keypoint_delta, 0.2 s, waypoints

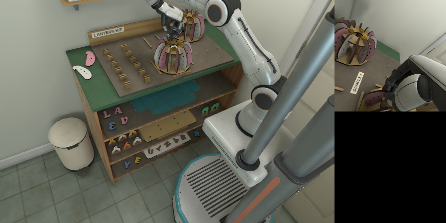R 69 682 1153, 5 100 0, 97 -5 24, 0, tips 22 56 176, 33 76 178, 9 77 178, -15 61 80, -32 60 72. Base. Camera 1699, 5 75 65, 100 -7 0

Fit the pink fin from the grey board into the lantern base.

R500504499t504534485i496482493m499483491r500500500l501499500
